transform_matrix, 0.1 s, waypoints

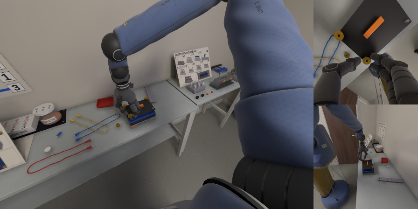R 608 -72 124, 0 0 -100, -68 -73 0, 24, tips 0 -24 177, 15 22 178, -15 23 178. Base. Camera 133 -38 592, 69 -29 -66, -39 -92 0
matrix: 0.731 -0.682 0.004 0.608 -0.682 -0.731 0.001 -0.072 0.003 -0.004 -1.000 0.124; gripper: 0.024; thumb: 0.000 -0.024 0.177; index: 0.015 0.022 0.178; middle: -0.015 0.023 0.178
base: 0.000 0.000 0.000

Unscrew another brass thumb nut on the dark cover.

matrix: 0.229 -0.973 0.003 0.608 -0.973 -0.229 0.001 -0.073 -0.001 -0.003 -1.000 0.124; middle: -0.015 0.022 0.178
